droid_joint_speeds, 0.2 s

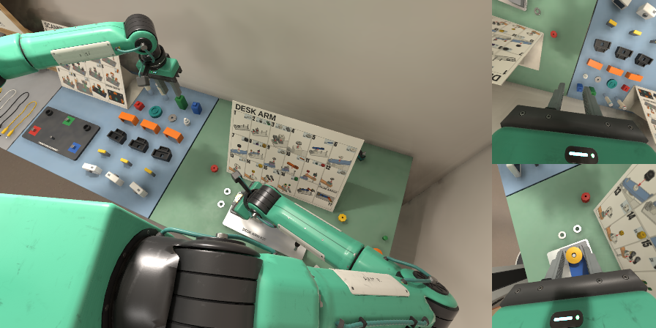R joints 2 55 -53 122 -145 43 -3, 352 -178 108, 27 47 -84, 86 -50 0, 40. L joints 85 21 -97 86 -94 81 -125, 622 47 321, 0 0 -100, 19 98 0, 37. Torso joints 869. Base. Camera 89 -326 968, 41 15 -90, 11 -99 -11

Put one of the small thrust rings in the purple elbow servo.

[0.04, 0.06, 0.06, 0.19, 0.04, 0.16, 0.07, 0.64, 0.00, 0.00, 0.00, 0.00, 0.00, 0.00, 0.00, 0.67, 0.000, 0.000, 0.000, 0.00]
